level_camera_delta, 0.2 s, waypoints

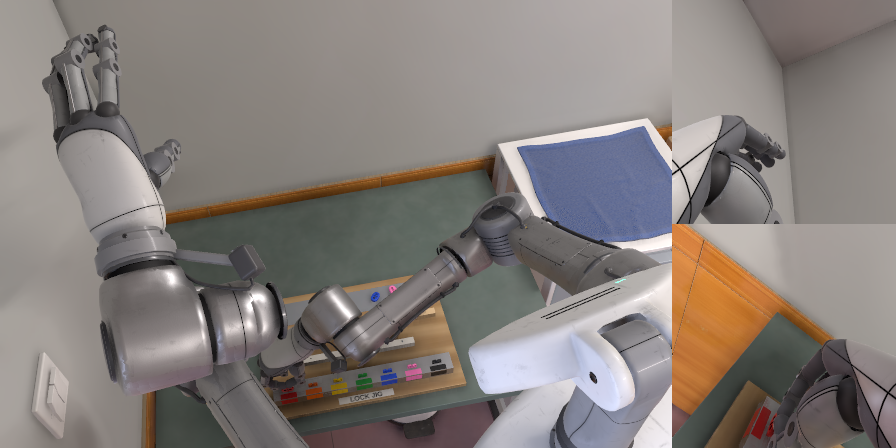R -186 1182 602, -1 100 0, -99 -1 -16, 0, tips 19 45 121, 20 57 122, 7 47 73, -11 45 65. L -212 382 492, -4 17 99, 37 92 -14, 104, tips 9 10 133, 25 -112 135, 6 -113 135, -11 -113 131. Base. Camera 1235, -6 76 65, 100 8 0

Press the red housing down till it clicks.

R501510501500500499500t504521490i504480489m500500497r500501497 L499500501500500500500 B500500500
